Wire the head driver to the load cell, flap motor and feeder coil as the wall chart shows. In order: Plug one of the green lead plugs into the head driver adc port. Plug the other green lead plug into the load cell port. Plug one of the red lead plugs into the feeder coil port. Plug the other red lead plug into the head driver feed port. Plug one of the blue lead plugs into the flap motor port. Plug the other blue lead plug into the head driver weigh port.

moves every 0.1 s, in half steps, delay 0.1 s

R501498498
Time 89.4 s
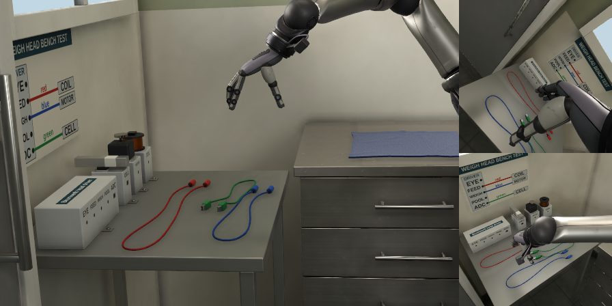C513 R511565640500600500400500506081t513490603i518589604m503590605r489590602e596515682

hold
Ri501500500r500491501
Rm501500500r500464495
Ri502500500m502500500r502447472
Rr502458456
Rr502482464
Rr501497483
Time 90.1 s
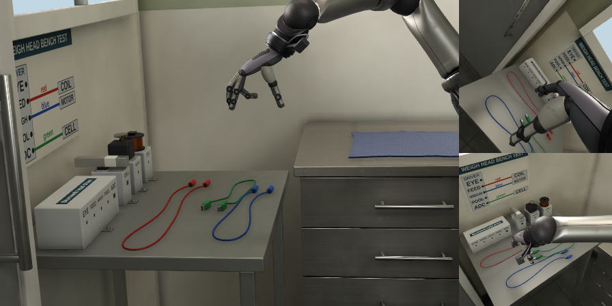C513 R511565640500600500400500506081t513490603i520589604m505590605r491536576e596515683

Rr500499494
Rr500500495
B502498499
B508491498
B517482496
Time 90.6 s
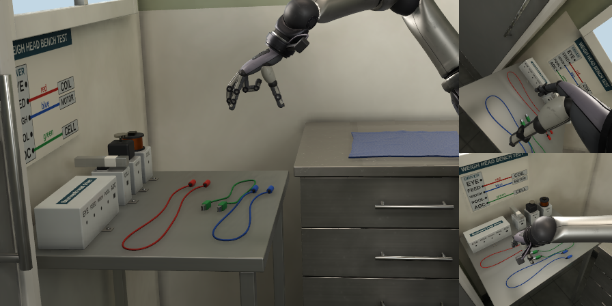C513 R511565640500600500400500506081t513489603i520589604m505590605r491534556e596515683

B525473495
B532465493
B538458491
B543453490
B546450489
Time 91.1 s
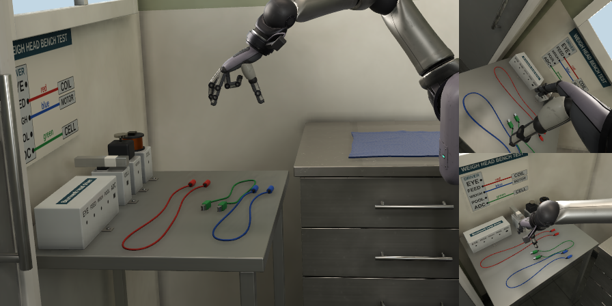C513 R499565658500600500400500508081t513489603i520589604m505590605r491534555e585515699

B547449489
B547449489
B545451489
B541455490
B535461492
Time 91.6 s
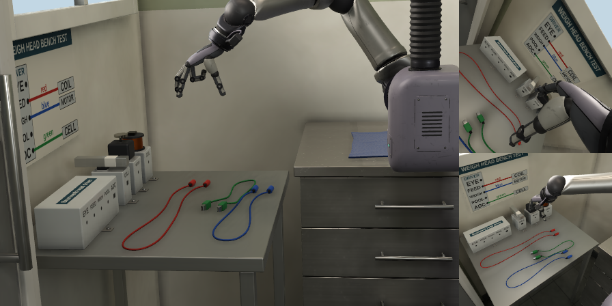C513 R478565692500600500401500512081t513489603i520589604m505590605r491534555e566515728

B529468493
B522476495
B514485497
hold
hold
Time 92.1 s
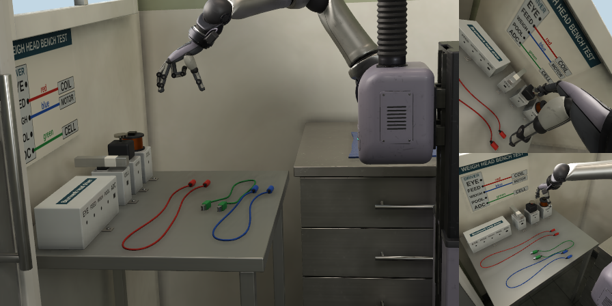C513 R468565711500600500401500514081t513489603i520589604m505590605r491534555e556515746

hold
hold
hold
hold
hold
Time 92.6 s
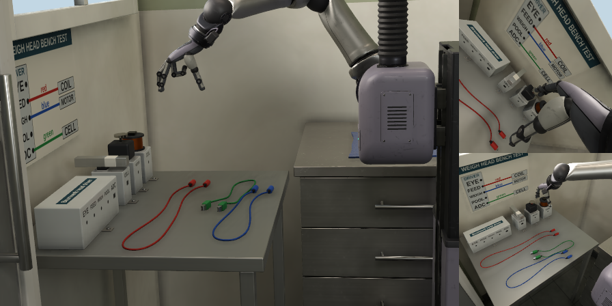C513 R467565711500600500401500514081t513489603i520589604m505590605r491534555e556515746

hold
R506508492497502500500t500505501i500492501m500495500
R510522487494504501500t500512501i500485501m500488500
R520546478489506501500t500512501i500487500m500488500
R530568468485508503500t500512500i500489500m500488500
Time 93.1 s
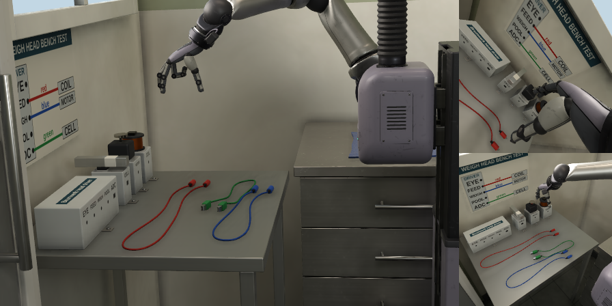C513 R468566711500600499401500515075t513495604i520580606m505584605r491534555e556515746

R539586459479512504500t500512500i500488500m500488500
R544600453476514504500t500512500i500488500m500488500e509488482
R548610448475516506500t500512500i500493500m500488500e504486465
R550616445472516506500t500509500i500495500m500495500e501480440
R553618442471516508500t500503500i500497500m500495500e496478414
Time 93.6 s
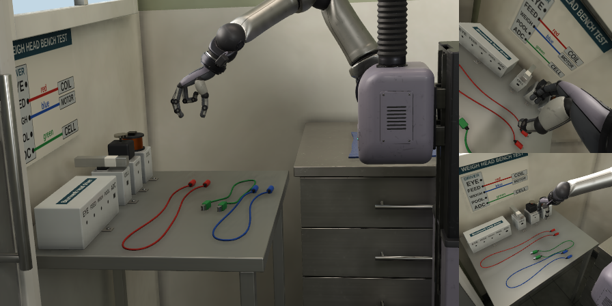C513 R474582703496599486402499522037t513514605i520562605m505565605r491534555e558513744

R556620444472516506500t500503500m500497500e480492428
R562624439471518505500t501512497i499493498m500493498r500500499e451524482
R569626434467520507500t500501500i500499500m500499500r500500501e418560528
R563608432467518510500t500498500r500500501e407580552
R552578439470516512500e415584551
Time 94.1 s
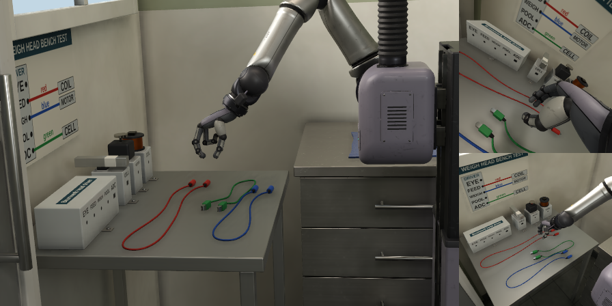C513 R483603693491596472405500532021t513524604i519556604m505558604r491534555e552513735

R535546451477510510500e439568539
R520522470487506507500i500501500
hold
hold
R502500497
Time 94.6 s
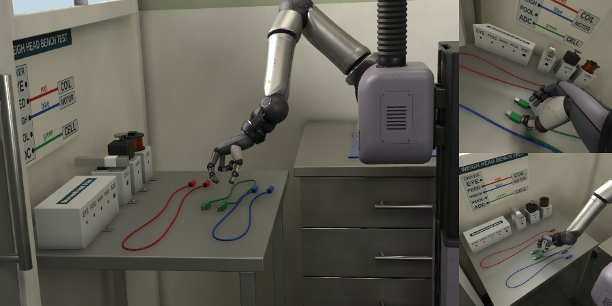C513 R491616684482589459408500539028t513519604i520559605m505559605r491534556e541525742

hold
hold
R499508494500498500500e489514507
R497522488500494500500e476534514
R495538481500490500500e461556521
R494554478500488500500e453574522
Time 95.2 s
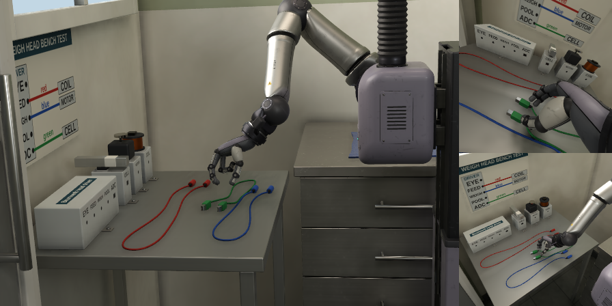C513 R491617683482589458408500539028t513519604i520559605m505559605r491534556e539527743

R495558481e454580523
R497556488500494500500e460582525
R499546494e472570526
R501534498e482556524
R501522498e488540519
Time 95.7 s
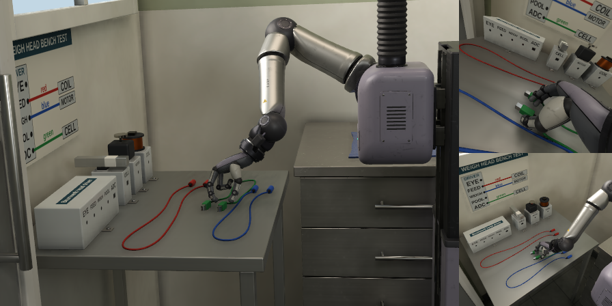C513 R490627680485589457406500533028t513519604i520559605m505559605r491534556e531541747

Re494522511
hold
hold
hold
hold
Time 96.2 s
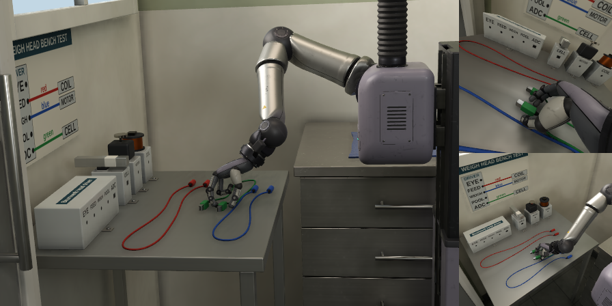C513 R490629680484589457406499533027t513519604i520559605m505559605r491534556e530545749

hold
R501504498t500504500i500496500m500497501
Ri500495500m500496501
Rt500504500i500495500
R501504498t500504500i500495500m500495500
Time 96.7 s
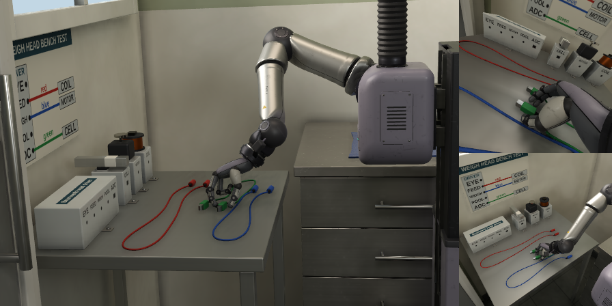C513 R490629680484589457406499534023t513522604i520556605m506557605r491534556e530545749

Ri500495500m500495500
Rt500503500i500495500m500495500
Rt500503500i500495500m500495500
Rt500504500i500494500m499495500
Rt500499500i500499499m499495500
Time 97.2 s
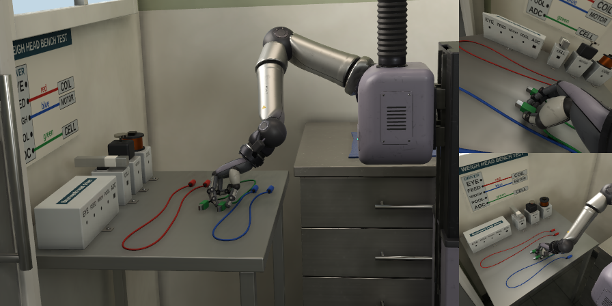C513 R490629680484589457406499533012t513526604i520550606m506551605r491534556e530545749

Ri500500499m500495500
R504496498t501510497i499494498m500497499r500500499
R504484498500500497500t502521493i498489497m499495497r500500497
R502458497499506492500t503527489i497486495m499491495
R497430498498514483500t502519493i498490496m499493496
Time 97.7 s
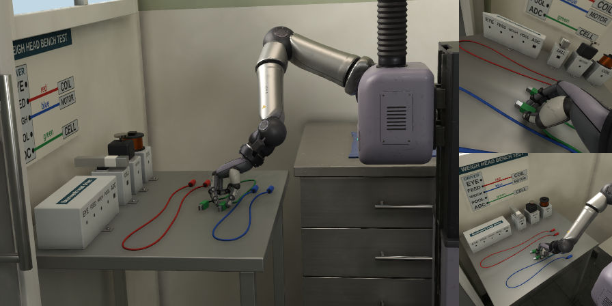C513 R490629680485589457406500533009t513527604i520547606m505548605r491534555e530545750

R490412497494528468500t502517494r500500498
R479408494490540451500i498489496r500500498
R466424489481550440500r500500498
R454446484473556434500
R445470483465558435500t503519493r500500498e474536495
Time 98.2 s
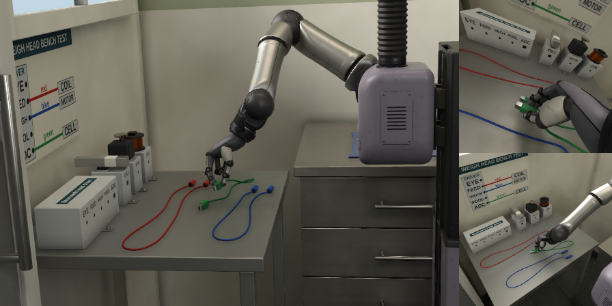C513 R488615680496590456416520550008t512527604i521547606m505548605r491534551e536534748

R441486482457560439500t503521492i497488495m500492496e464558500
R439498483450562444500t503523490i496487494m500490495r500501498
R438502485445564450500t504524490i496486494r500501498
R440506486442566457500
R440508486439566465500r500501499
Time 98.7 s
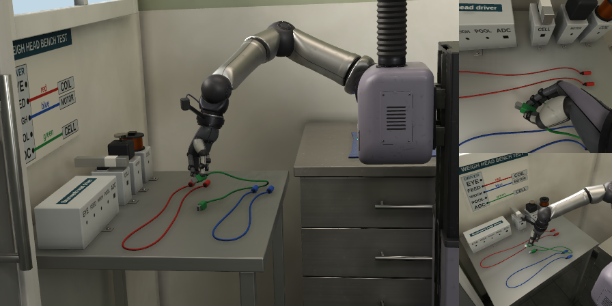C513 R477611676507573432456563563007t512528604i519547606m506548605r491535548e530543748

R443510486435568473500e488568529
R444512487432568480500e494564534
R444516487431570487500e499560534
R444520487431570495500t504517494i498489496m499493497r500501499e501552528
R444534487434568500500e500552520
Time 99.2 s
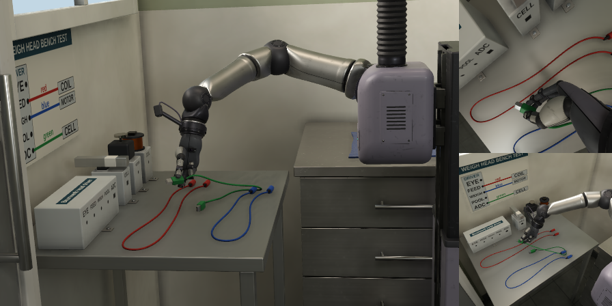C513 R464612673482538410494591540007t512528604i520547606m506548605r491536547e528555752

R445546490439564506500t504518493i497489495e493542502
R454548494454552507500t504521492i496487494m499491496e490528490
R467542497467536507500t504523491i496486494m499490495e489512481
R480528500481522505500t504524490i497485493
Rt503517494i499488495m499494497
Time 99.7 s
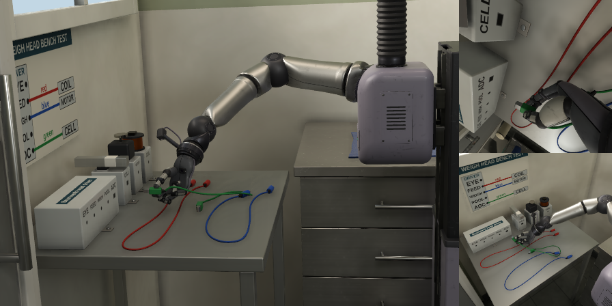C513 R453619672446505416502600505008t513528604i519547606m506548605r491537547e527563753

hold
Ri498489495
hold
hold
hold
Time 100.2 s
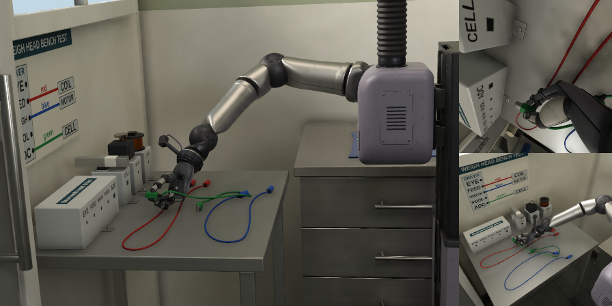C513 R452621672442500418500600500008t513527604i520547605m506549605r491537547e526562752

hold
R504498495
hold
hold
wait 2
R489498501500502497500
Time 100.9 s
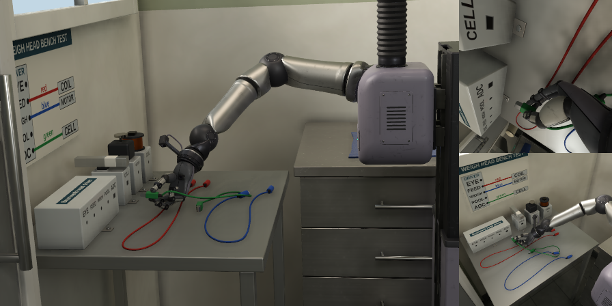C513 R452621672442500418500600500008t513527604i520547605m506549605r491537547e526562751

R475498503501502496500
R455498506500504490500
R445500506501506488500
R444500507499506489500
R454498504499506492500
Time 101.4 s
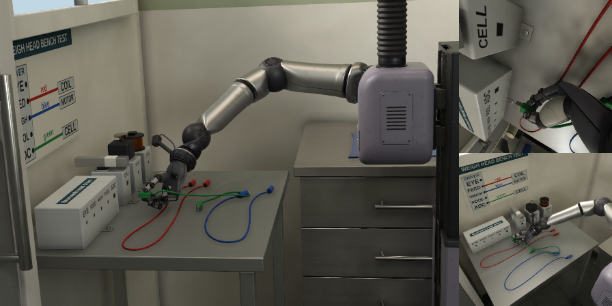C513 R447621673441503419504600500008t513527604i520547605m506549605r491537547e525566750

R470498502499504494500
R484498501
hold
hold
hold
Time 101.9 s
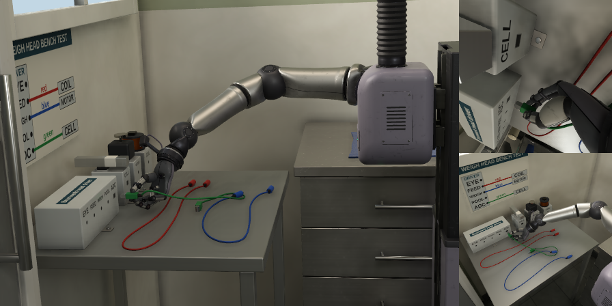C513 R440621673439505421508600500008t513527604i520547605m506549605r491537546e524569747

hold
R497498500
R490498503
R485498503
R480498502500500497500
R480498502
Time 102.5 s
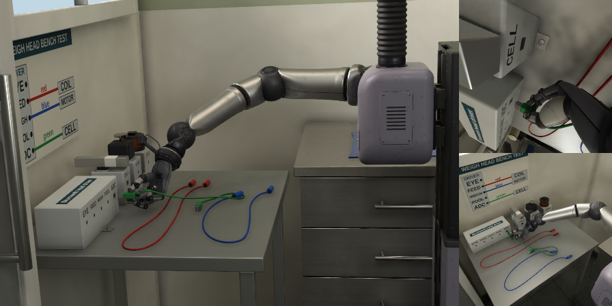C513 R439621674439505421508600500008t513527604i520547605m506549605r491537546e523570746

R482498501
R484498501
R487498500500500497500
hold
Rt504519493i498487494m499492496
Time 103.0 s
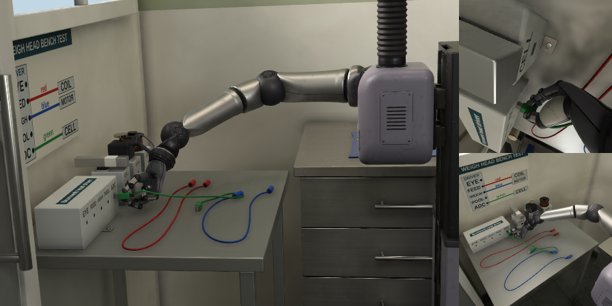C513 R435621675439506421510599500008t512527604i520547605m506549605r491537547e523573744

Rt505521492i497486494m499491496
Rt505524490i497485493m499490495
hold
hold
Rt505524490
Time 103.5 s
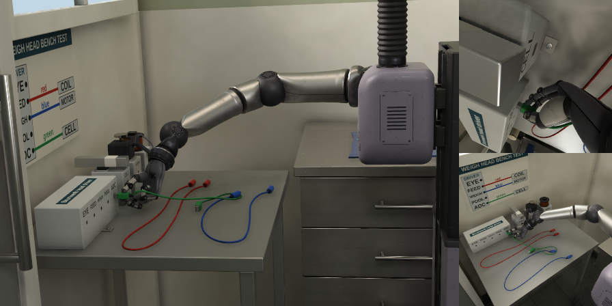C513 R435621675439506421511599500007t512527604i522546605m505548605r491537546e522573743

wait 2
Rt507537479i492479489m499484491r500500501
R494494501t509545468i490474485m498479487
R492494501t510545467i491473483m499479486
R489494501t511546467i493471482m499477486
R487494500500500500500t510545467
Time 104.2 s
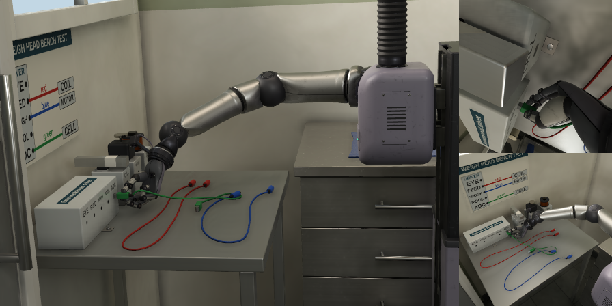C513 R435621675439506421511599500006t512529604i520547606m505548604r491537547e522573743

R484494501r500500499
R482494501500500497500
R478494503
R476492502498502496500
R473492502498502496500
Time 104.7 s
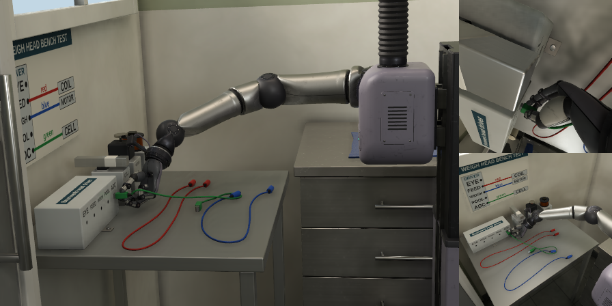C513 R434621675440508420513599500006t511529604i520547606m505548605r491537547e522574741

R472490504499502494500
R473490502499502494500i493470481m499477485
R473488502t510545466i494473484m499476484
R473490502498504499500
hold
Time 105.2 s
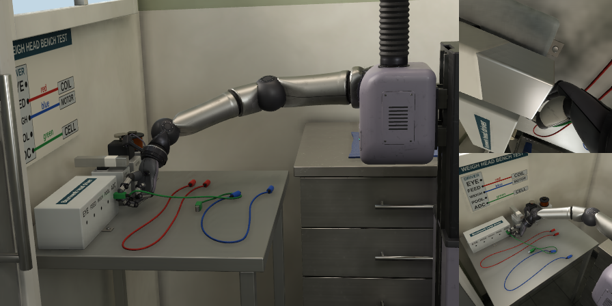C513 R432620675441510420517598500006t509530603i520547606m505549605r491537546e521576738

hold
hold
R479492501499504504500
R490494500501504511500
R500498497501504518500
R509500495503502522500
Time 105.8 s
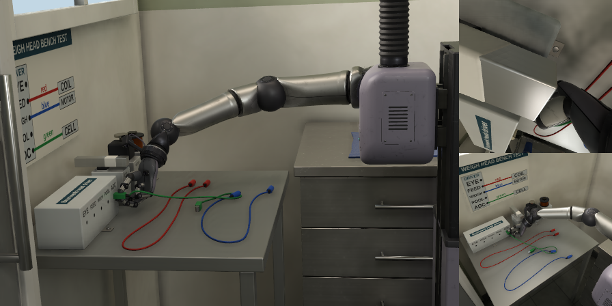C513 R432620675441510420517599499005t508531603i520547606m505550605r491537546e521576737

R515500494501502521500
R515500494
hold
R512498494501500506500
hold
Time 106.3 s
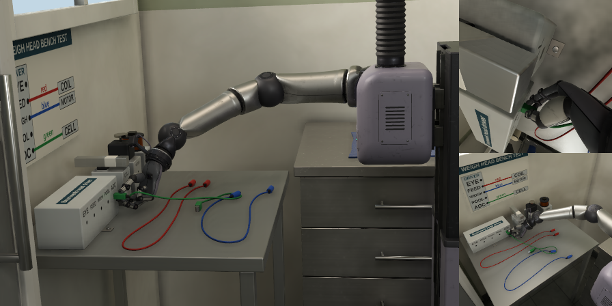C513 R433621675439504421507600500006t511530603i520547606m505549605r491537546e522573743

hold
hold
R510498497t506538477i495478489m499481489
Rt501514495i498492497m500493497
R510498500t500499500i500501500m500501500
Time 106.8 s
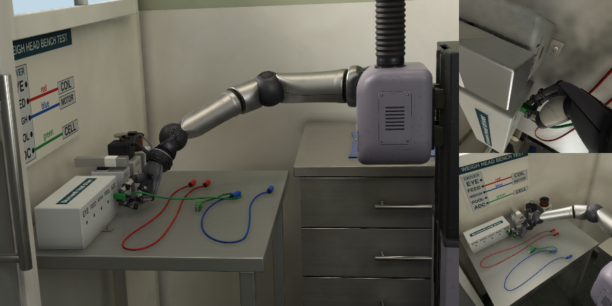C513 R433621675438503421505600500006t511529603i520548606m505549605r491537546e522573743

Rt500498500i500502500m500502500
R507498501t499498499i500503499m499503499
R505498504t499497499i500503499m500504499
R510498510t500494500i500509499m500507500r500499504
R521494516501498498500t501495501i500507500m500505500r500497505
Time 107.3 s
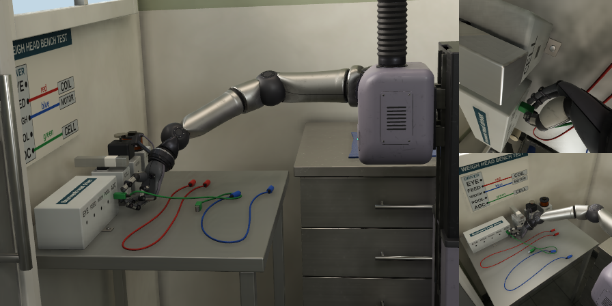C513 R434621675439503421505600500015t511525603i520552605m505554605r491536547e523573744

R537476521507490498500t501497501i499504500m500502500r500498506
R553456523514480495500r500499505
R563434523529462495500i500499500
R568424520543444493500r500500502e512434517
R565430515559426495500e505440491
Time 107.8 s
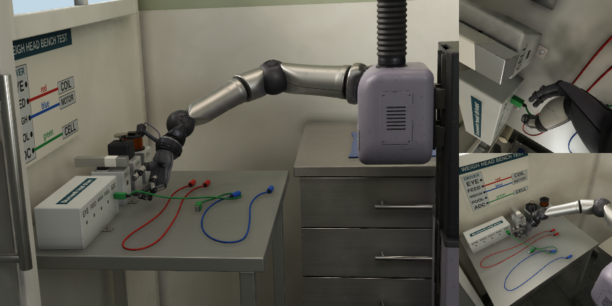C513 R442615679448512415507599509024t512521604i520557605m505557605r491534554e525567750

R560444511568416500500r500500501
R554462509572412508500
R551474506573410516500
R549484505573410526500
R550490504570412537500e509448479
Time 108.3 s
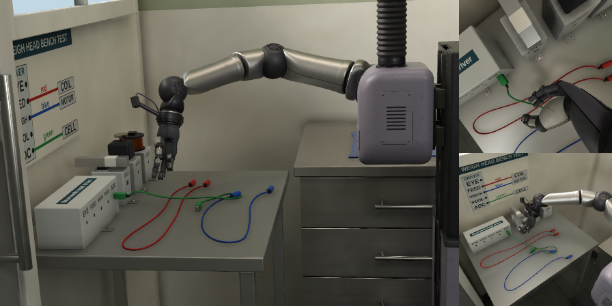C513 R453608681490546412491588547023t512521604i520557605m505557605r491534555e525556746

R552494505564412547500
R555498504558414555500
R558502507549416564500
R561508507540416572500e546444546
R565520507528418578500e551458562
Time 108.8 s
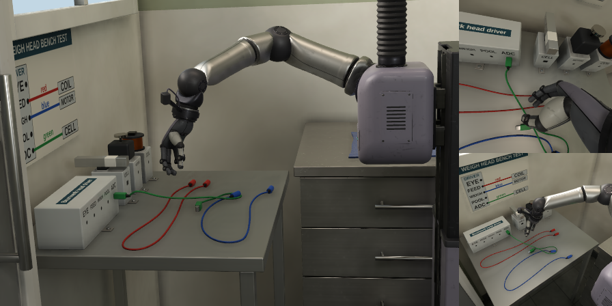C513 R465608684513583445431547555023t512521604i520557605m505557605r491534555e529545745

R568530510518420577500e549480571
R564534506507432566500
R554532502499446550500
R537522498497466530500
hold
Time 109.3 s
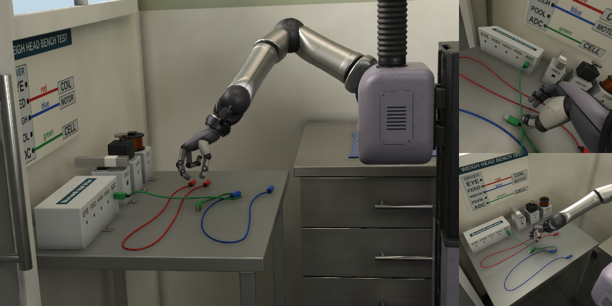C513 R475614686495590456402504520023t512521604i520557605m505557605r491534555e537541757

hold
hold
hold
hold
R501514486500498500500t500498500i500502500m500502500
R500532474502494501500
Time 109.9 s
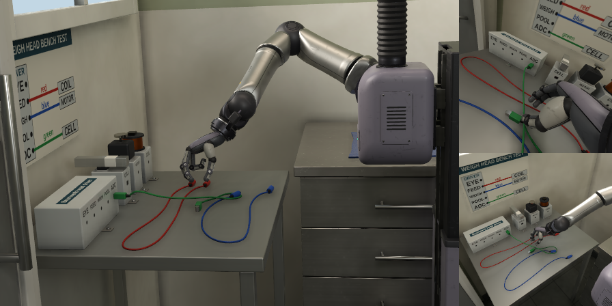C513 R476615686494589455401500514024t512521604i520557605m505557605r491534555e538543760

R497554465502492501500
R497566465
R498566473500496500500
R500558487
R501540498500498500500
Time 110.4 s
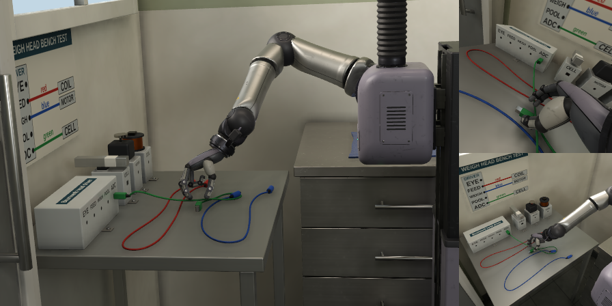C513 R476625681495589455401500511027t512519604i520559605m505559605r491534555e533549757

R502524507
R502512507
hold
hold
hold
R502504504t501505500i500495500m500496500
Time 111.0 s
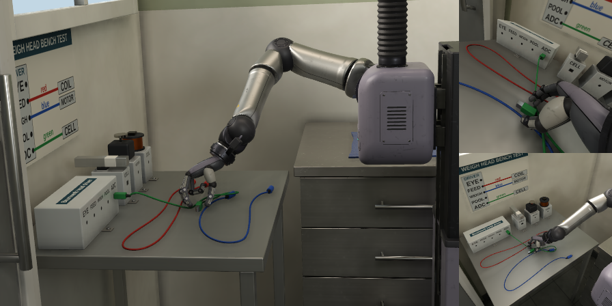C513 R476629682495589455400499510028t512519604i520559605m506560605r491534555e532553757

R504506505
Ri500494500m499495500
Rt500504500i500494500m499495500
Ri500494500m499495500
Rt500503501i500494500m499500500
